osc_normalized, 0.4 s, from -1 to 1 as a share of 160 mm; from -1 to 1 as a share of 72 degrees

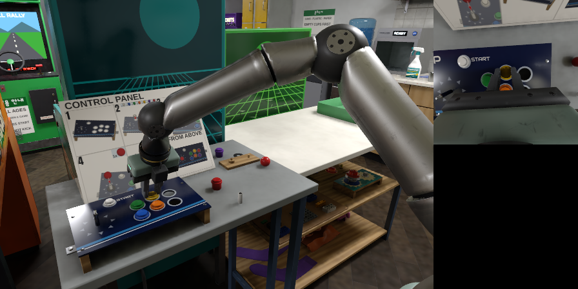R 604 289 70, 37 1 -93, 2 -100 0, 22. Base. Camera -17 490 456, 78 -50 -38, -54 -84 -1

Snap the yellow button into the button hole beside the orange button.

[-0.001, -0.003, -0.044, 0.000, -0.004, 0.000, 1.00, 0.000, 0.000, 0.000]
